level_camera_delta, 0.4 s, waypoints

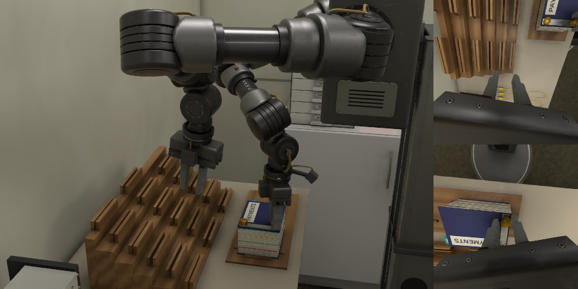R 150 720 1230, 0 100 0, 11 0 -99, 26. L -56 571 1136, -11 99 11, 92 14 -36, 28. Base. Camera 830, 0 38 92, 100 0 0

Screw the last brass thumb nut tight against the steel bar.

R500500501500500500474 L501501501 B500500500
